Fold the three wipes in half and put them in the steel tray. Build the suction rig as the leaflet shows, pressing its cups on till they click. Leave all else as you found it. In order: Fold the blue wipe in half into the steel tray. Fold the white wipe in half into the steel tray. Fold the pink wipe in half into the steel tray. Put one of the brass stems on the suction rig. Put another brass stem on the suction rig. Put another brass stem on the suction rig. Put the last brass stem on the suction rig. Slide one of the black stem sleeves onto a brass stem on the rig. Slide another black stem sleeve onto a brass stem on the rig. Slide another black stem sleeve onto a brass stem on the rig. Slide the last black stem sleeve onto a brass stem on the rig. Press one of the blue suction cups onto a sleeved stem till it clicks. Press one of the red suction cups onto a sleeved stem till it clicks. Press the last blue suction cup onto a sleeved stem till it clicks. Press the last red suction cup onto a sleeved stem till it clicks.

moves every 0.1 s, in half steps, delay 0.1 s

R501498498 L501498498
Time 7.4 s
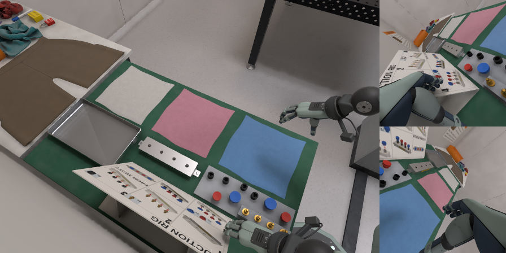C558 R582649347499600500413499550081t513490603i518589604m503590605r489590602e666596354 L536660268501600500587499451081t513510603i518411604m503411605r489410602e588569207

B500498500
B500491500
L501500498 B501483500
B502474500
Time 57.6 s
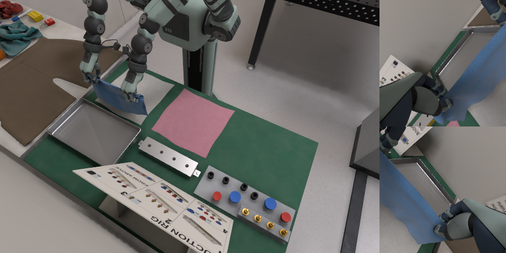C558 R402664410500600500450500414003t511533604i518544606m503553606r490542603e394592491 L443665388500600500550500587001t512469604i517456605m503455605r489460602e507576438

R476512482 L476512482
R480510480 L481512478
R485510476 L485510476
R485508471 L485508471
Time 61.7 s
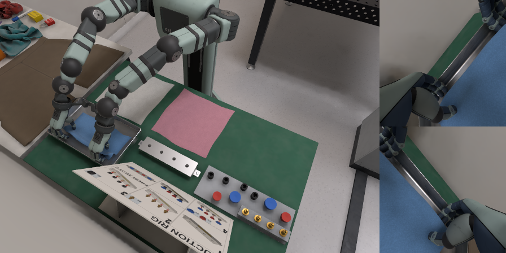C558 R373692366500600499450500413030t513518605i518560605m503560606r489561602e406627454 L414693344500600499550501587029t512482604i518440605m503440605r490439602e480629414

R496490495m500502500 L500488493
R498486496 L501484496
R501476498m500503500 L501476498m500498501
R502466504 L505468503m501497501
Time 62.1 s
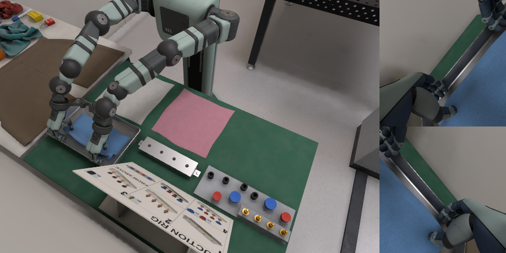C558 R372690365500600499450499413029t513518605i518561605m503559605r489561602e409629452 L413691343500600499550500587029t512482604i518440605m503441605r490439602e479634414

R506458509 L508458510502500501500m500499500
R509454515 L512452515
R512454522m500499500e493472510 L516454520
R514458523e488472514 L516460523
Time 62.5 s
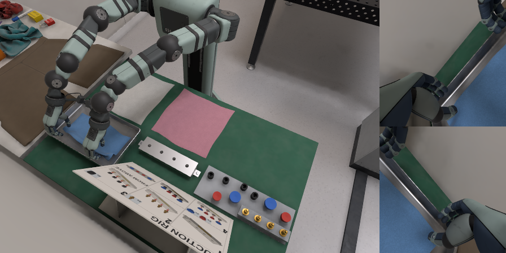C558 R373682365500600499450499413031t513518605i518561605m503562605r489561602e409624454 L413683343500600500550500587030t512482604i518440605m503439605r490439602e480627415

R512470522e490474512 L514470519
R511480517 L512480515
L508492510
R504498505
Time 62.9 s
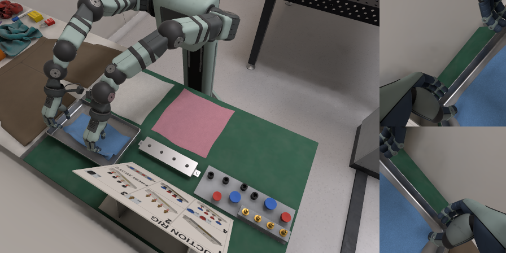C558 R375675369500600499450499413030t513518605i518561605m503561605r489561602e405617458 L416676347500600500550500587030t512482604i518440605m503439605r490439602e483615417

R502500504502500501500
L503498502
hold
hold
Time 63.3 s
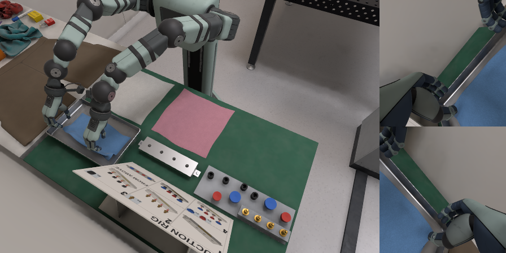C558 R375675369500600500450500413030t513518605i518561605m503561605r489561602e406616458 L416676347500600500550500587030t512482604i518440605m503439605r490439602e483615417

hold
hold
L505498503
hold
hold
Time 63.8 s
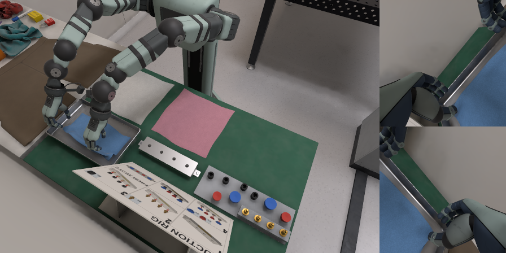C558 R375675369500600500450500413030t513518605i518561605m503561605r489561602e406616458 L416676347500600500550500587030t512482604i518440605m503439605r490439602e483615417

hold
R511494517t500498500i500501500m500502500r500502500 L512494515t500502500i500498500m500498500r500497500
R520490535t500495500i500505500m500505500r500505500 L521490530498500499500t500506500i500494500m500494500r500494500
R532484554t500492500i500508500m500508500r500508500 L531484551t500509500i500491500m500491500r500491500
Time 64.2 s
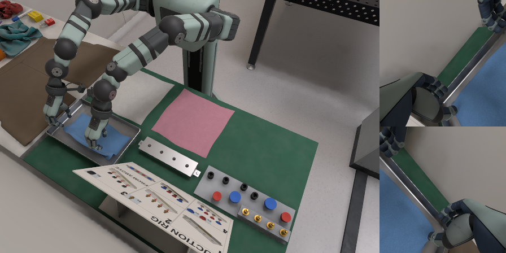C558 R376675371500600500450500413031t513517605i518561605m503561605r489562602e405615459 L417676349500600500549500587031t512483604i518439605m503438605r490438602e484612417

R540482567t500489500i500511500m500510500r500510500 L538482566t500511500i500489500m500489500r500489500
R542484571t500488500i500511500m500511500r500511500 L542484568t500512500i500489500m500489500r500489500
R542488571t500488500i500512500m500512500r500512500 L543488566t500512500i500488500m500489500r500488500
R542492568t500488500i500511500m500512500r500512500 L541492565501502498500t500512500i500488500m500489500r500489500e533452519
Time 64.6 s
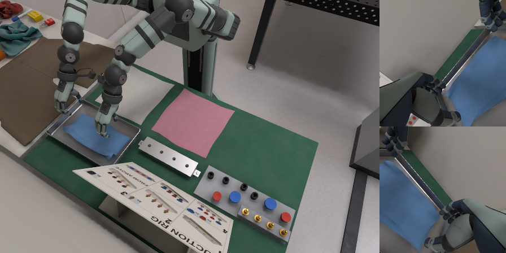C558 R384672385500600499450499413055t513506605i518573605m503573605r489573602e396605472 L425672363500600499549501587056t512495604i518426605m503426605r490426602e490597423

R540494567t500488499i500510500m500512500r500512500 L542494568t500512499i500490500m500488500r500490500
R542496568t500490499i500509499m500510500r500510500 L542496568t501509499m500490500r500492500
R542498568 L540498567i500495499r500494500
R542502568 L542502568
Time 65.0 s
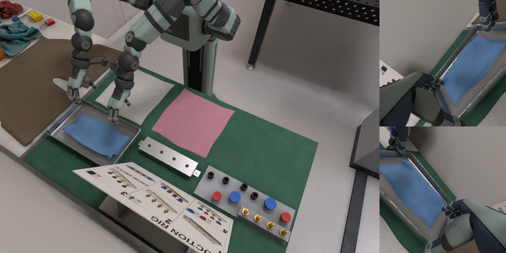C558 R393671399500600499450500413081t513492604i518586605m503587606r489587602e392599483 L434671377500600500550500587081t513508604i518414605m503413605r489413602e498586429

R539506568e487494535 L543506566t500501500
R539508568e489496531 L541508565
R540512567502500501500e492494526 L541512565
R540514567e496494521 L541516565
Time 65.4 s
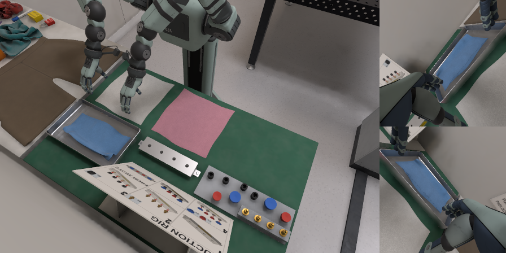C558 R401673414500600500450500413081t512491603i518588605m503588605r489589602e389597491 L442673392500600500550500587081t513510603i518411604m503411605r489411602e503579435

R540518567 L540518567500500500500
R537518560500500500500 L537518560e506490516
R531516551 L533518552e508498498
R524514537 L525514538e504500493
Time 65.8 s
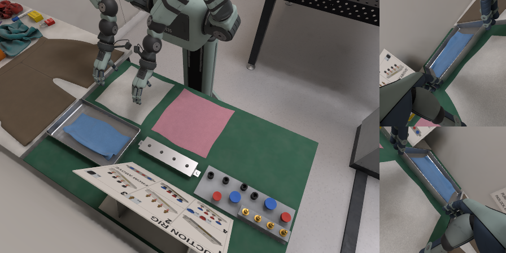C558 R409677428500600499450500413081t512491603i518588605m503588605r489589602e388595496 L450677405500600499550500587081t513510604i518411604m503411605r489411602e506576441

R517510528 L517510525
R509504515 L508504513
hold
hold
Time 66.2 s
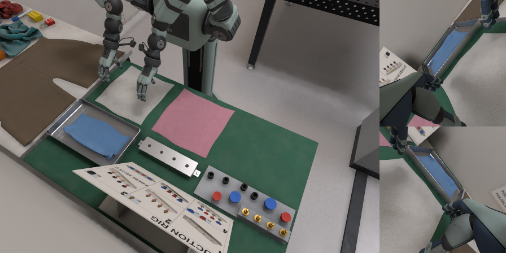C558 R412679432500600500450500413081t512491603i518588605m503588605r489589602e389594496 L453679410500600500550500587081t513510604i518411604m503411605r489411602e506575441

L502500501
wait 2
R503500499
hold
R503498499
R504498501
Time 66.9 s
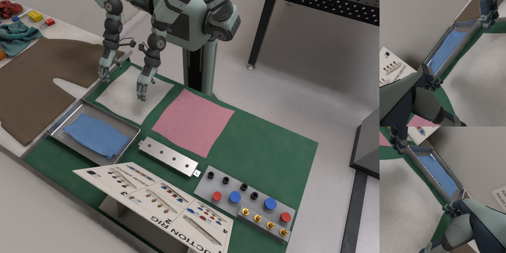C558 R412679432500600500450500413081t512490603i518588605m503588605r489589602e389594496 L453679410500600500550500587081t513510604i518411604m503411605r489411602e506575441

hold
hold
R502506501 L502508501
R502514501 L502516501
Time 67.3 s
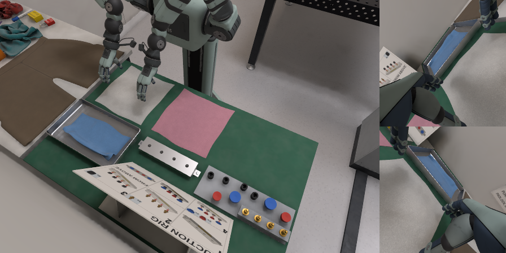C558 R412679432500600500450500413081t512490603i518588605m503588605r489589602e389594496 L453679410500600500550500587081t513510604i518411604m503411605r489411602e506575441

R501524503 L500526500
R501532503 L502532501
R502534504 L501536503e478526471
R503534502 L502536504e480530461
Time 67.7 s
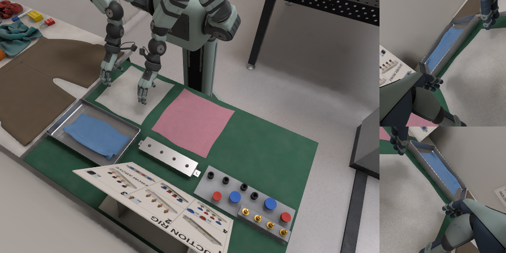C558 R412685432500600500450500413081t512490603i518588605m503588605r489589602e388597493 L453685410501600500550500587081t513510604i518411604m503411605r489411602e502578439

R503530502 L502532501e481526471
R503526502 L502526501
R502518504 L502520504
R501512503 L503514502
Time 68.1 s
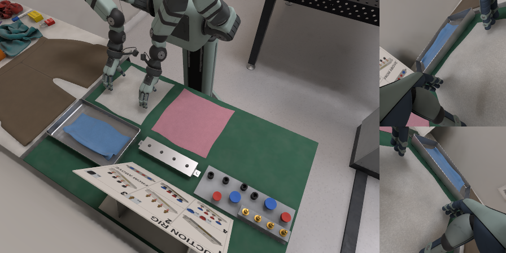C558 R412692433500600500450500413081t512490603i518588605m503588605r489589602e388600489 L452692410500600500550500587081t513510604i518411604m503411605r489411602e498583433

R502506501 L502508501
hold
hold
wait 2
R502502501 L503500502
